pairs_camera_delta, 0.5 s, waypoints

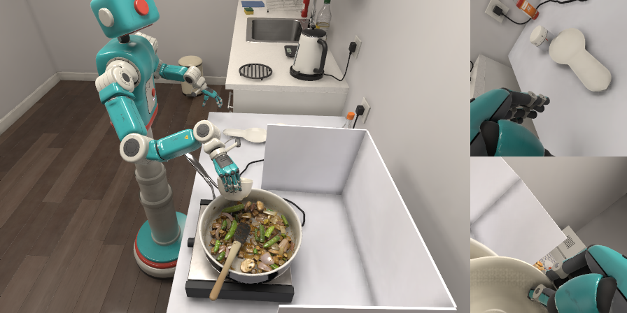R 6 80 721, 28 91 30, 38 18 -91, 0, tips 11 26 82, 15 33 83, 3 32 82, -7 27 80, -17 30 72. L -107 -233 1312, -1 75 67, -100 -4 3, 63, tips 10 8 81, 14 -69 82, 3 -70 83, -8 -70 80, -19 -69 68. Camera 813, 1 -75 -66

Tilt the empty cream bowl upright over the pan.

R: position x=-10 y=-72 z=+96 rotation rx=+18.7 ry=-4.4 rz=-5.8 thumb thumb_x=+4 thumb_y=+36 thumb_z=-29 index index_x=-5 index_y=-27 index_z=-20 middle middle_x=+2 middle_y=-14 middle_z=-12 ring ring_x=+0 ring_y=-2 ring_z=-1 little little_x=+0 little_y=+0 little_z=+0 | L: position x=+0 y=+0 z=+0
